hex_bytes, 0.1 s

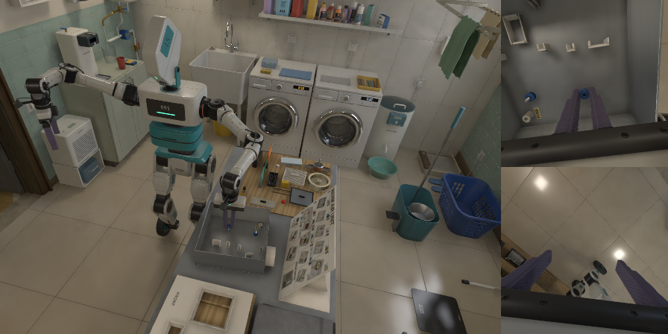R -844 836 1208, 0 100 0, -39 0 92, 128. L -24 1058 935, 0 100 1, -99 0 12, 18. Base. Camera 1105, 4 61 79, 100 -7 0

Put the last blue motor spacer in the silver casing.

8008008008008008000007FF80181E800800800FF2800800800
